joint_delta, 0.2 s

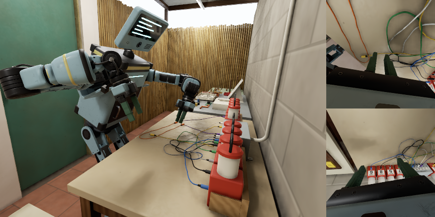R joints 140 94 -98 133 90 -82 25, 394 -394 229, 40 10 -91, -25 97 0, 90. L joints 107 25 -90 97 102 -72 -52, 448 7 94, -22 -36 -91, 86 -51 0, 21. Torso joints 427. Base. Camera 727 -930 413, -37 90 -25, 92 39 3

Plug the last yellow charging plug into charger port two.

L492449506482520445375500 B500500500
